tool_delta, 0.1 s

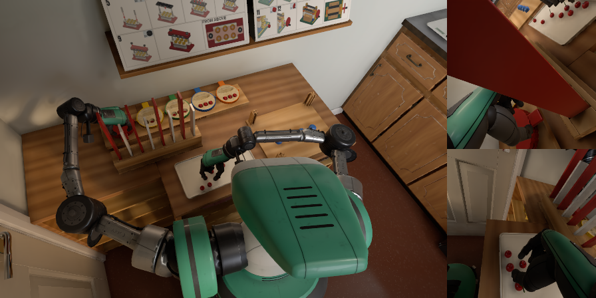R 30 869 382, -2 95 -30, -100 0 7, 11, tips 15 29 124, 15 65 126, 6 44 74, -10 40 66, -22 39 60. L -318 834 546, -6 99 13, -91 0 -42, 23, tips 14 -20 124, 15 -73 125, 6 -43 74, -10 -40 66, -22 -39 59. Base. Camera 923, 8 86 50, 100 -9 0

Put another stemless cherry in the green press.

R500500524500500500501t500500500i500500500m499500500r500500501l500500501 L500500500500500500501t500500500i500500500m500500500r500500500l500500500 B500500500
